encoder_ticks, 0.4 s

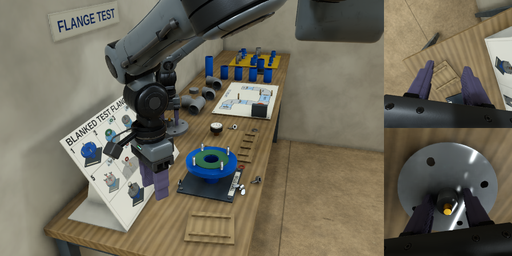R joints 66 11 -121 31 -50 15 2, 577 -251 30, 0 0 -100, -87 -50 0, 50. L joints 96 76 -124 119 -64 -12 4, 336 400 214, 0 0 -100, 81 -58 0, 47. Torso joints 590. Base. Camera 74 893 636, 29 -84 -45, -95 -32 -3
2799,2174,670,2400,1477,2220,2072,50,3141,2917,635,3401,1317,1911,2091,47,590,0,0,2048

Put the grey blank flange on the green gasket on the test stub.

2799,2174,670,2400,1477,2221,2072,10,3141,2917,635,3401,1317,1911,2091,47,590,0,0,2048
